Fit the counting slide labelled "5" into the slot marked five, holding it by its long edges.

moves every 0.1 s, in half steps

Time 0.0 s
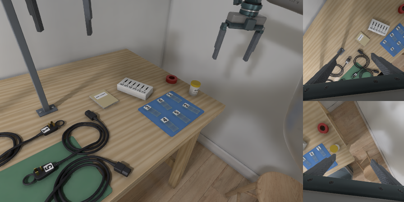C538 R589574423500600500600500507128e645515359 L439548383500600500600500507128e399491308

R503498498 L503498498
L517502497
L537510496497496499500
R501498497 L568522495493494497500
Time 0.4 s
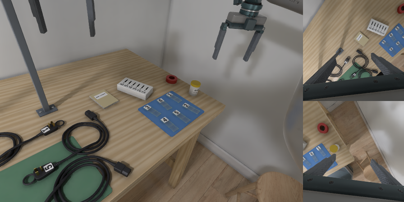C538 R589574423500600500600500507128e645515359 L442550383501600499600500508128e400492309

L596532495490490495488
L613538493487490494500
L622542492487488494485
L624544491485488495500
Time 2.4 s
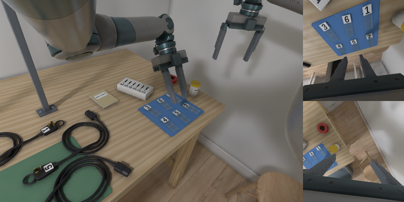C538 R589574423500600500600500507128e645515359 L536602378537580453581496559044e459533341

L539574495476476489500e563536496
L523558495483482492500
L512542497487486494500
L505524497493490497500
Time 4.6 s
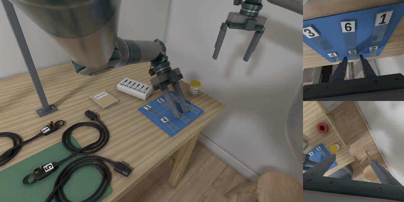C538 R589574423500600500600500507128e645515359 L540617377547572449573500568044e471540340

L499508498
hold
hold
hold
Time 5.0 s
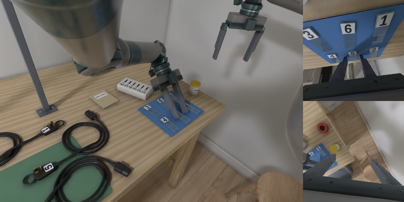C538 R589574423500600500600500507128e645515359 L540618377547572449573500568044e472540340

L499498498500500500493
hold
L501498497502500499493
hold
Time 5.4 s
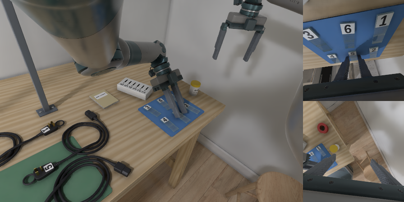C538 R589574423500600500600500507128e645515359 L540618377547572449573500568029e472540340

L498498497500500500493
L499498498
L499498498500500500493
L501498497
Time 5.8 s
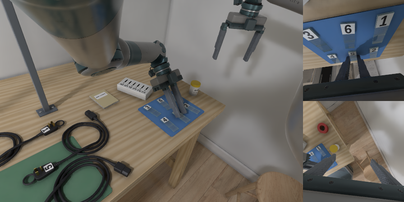C538 R589574423500600500600500507128e645515359 L540618377547572449573500568024e472540340

hold
hold
hold
L497478499501498502500
L494458501504498507500
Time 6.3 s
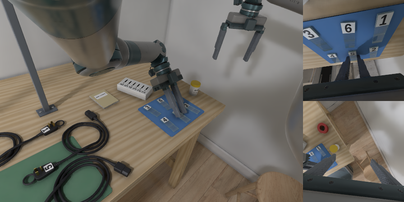C538 R589574423500600500600500507128e645515359 L540617377547573450573500569024e471540339

L488440507512496516500
L481434512519494526500
L471436518523492530500e446454515
L462440526525492532500
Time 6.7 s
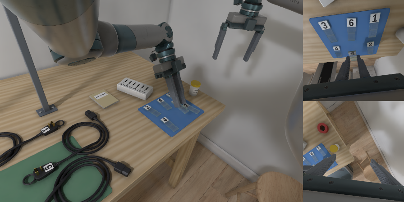C538 R589574423500600500600500507128e645515359 L536606380537584461570503571024e461535340

L455448533524492535500
L451452538524492535500
L447458543524492535500
L440462547524492535500
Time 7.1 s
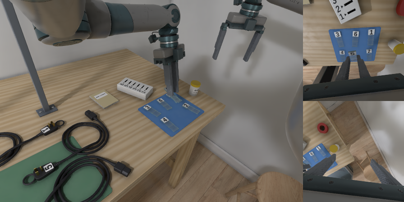C538 R589574423500600500600500507128e645515359 L527598387520595475565506576024e455526343

L435470547524494535500
L433474551527494535500
L431480552527492535500
L430482553527492535500
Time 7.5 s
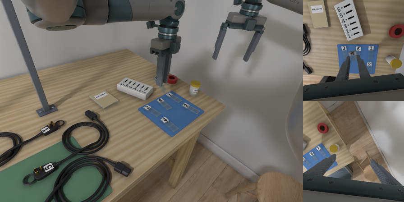C538 R589574423500600500600500507128e645515359 L516594397500600491560507579024e452520346

L428488554525492536500
L428492554525492536500
L431496555527492535500e512478516
L433500551527492535500
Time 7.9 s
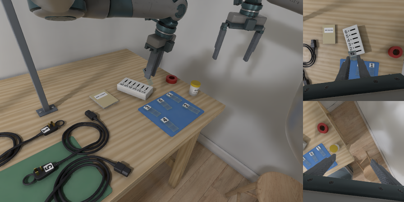C538 R589574423500600500600500507128e645515359 L503593407479598505555507583024e453516348

L436504549527492535500
L440506547527492535500
L444510542527492535500
L449514539527492535500
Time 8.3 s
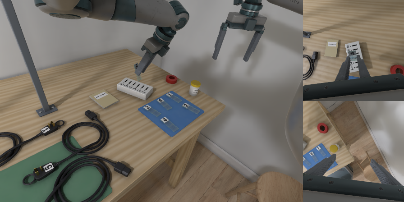C538 R589574423500600500600500507128e645515359 L493595415458589518549505587024e456515350

L456518532525492536500
L463520528524494535500
L472518520523494530500
L482516513520496525500
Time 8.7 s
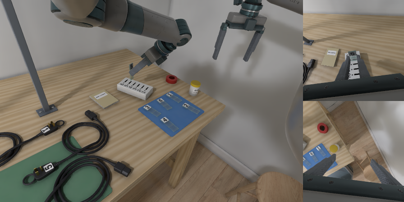C538 R589574423500600500600500507128e645515359 L487599420441576528544502590024e463518351

L488516507514496519500e540516503
L492518503510498513500
hold
L499506498
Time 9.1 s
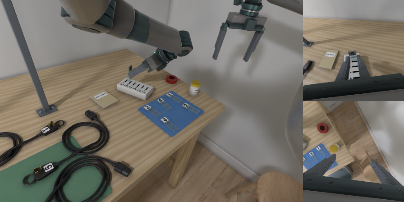C538 R589574423500600500600500507128e645515359 L485601421435569531543500590024e468521351

hold
hold
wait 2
L501502497
L501508497498500501500
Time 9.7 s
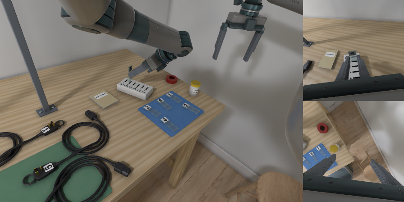C538 R589574423500600500600500507128e645515359 L485602421435569531543500590024e468521351

L501512497
L499512498
L499510498
L499510498
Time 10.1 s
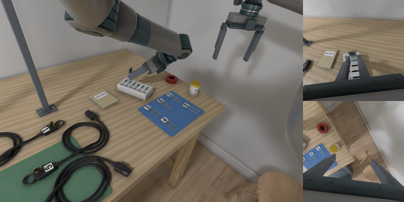C538 R589574423500600500600500507128e645515359 L486604421435569531543501590024e469522351

L501512497
L499514498
L501512497
L501510497
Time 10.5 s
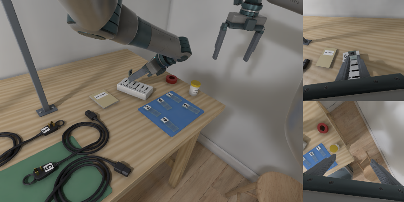C538 R589574423500600500600500507128e645515359 L486607421435569531543501590024e471524350

L501510497
L499512498
L498512497
L498510497
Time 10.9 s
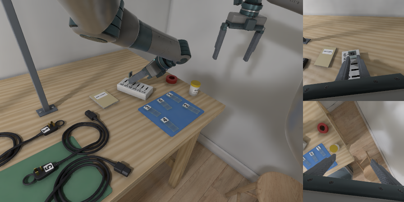C538 R589574423500600500600500507128e645515359 L486609421435569531543501590024e472525350

L498508497
L499508498
hold
hold
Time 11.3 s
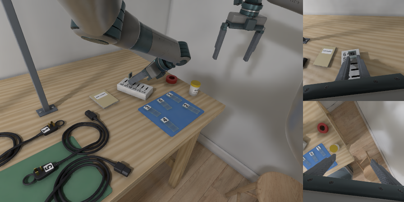C538 R589574423500600500600500507128e645515359 L486610421435569531543501590024e472526349

hold
L500502496500500500519
hold
hold
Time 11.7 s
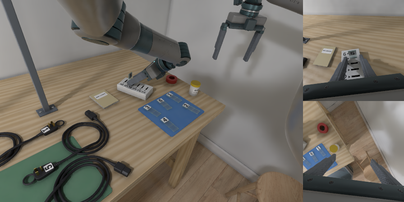C538 R589574423500600500600500507128e645515359 L486611421434569531543501590043e473526349

hold
L499498498
L502488496
L507474496
L512452493e493474511
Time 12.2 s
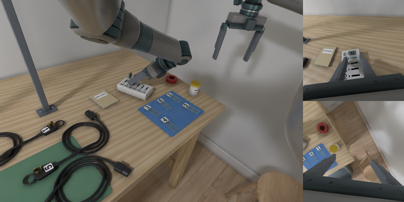C538 R589574423500600500600500507128e645515359 L486609421435569531543501590043e472526349

L514432492e489464516
L515418490e485458517
L514414492e483458515
L510420494
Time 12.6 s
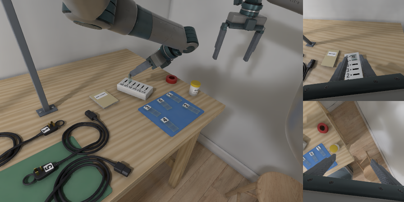C538 R589574423500600500600500507128e645515359 L489595420435569531544500590043e468519352

L504432495
L502454496
hold
hold
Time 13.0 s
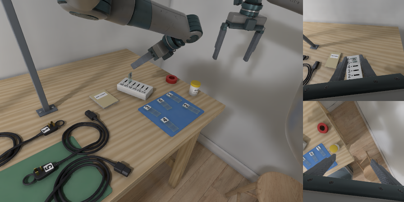C538 R589574423500600500600500507128e645515359 L490588419435569531543501590043e466515353

hold
hold
hold
hold
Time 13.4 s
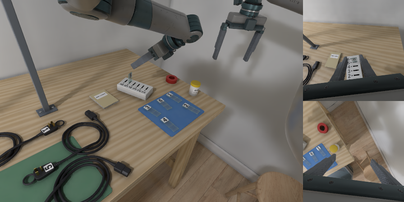C538 R589574423500600500600500507128e645515359 L490588419435569531543501590043e466515353

hold
hold
hold
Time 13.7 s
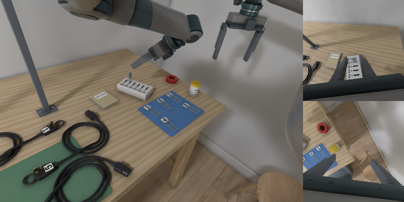C538 R589574423500600500600500507128e645515359 L490588419434569531543501590043e466515353

hold
hold
hold
hold
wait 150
done
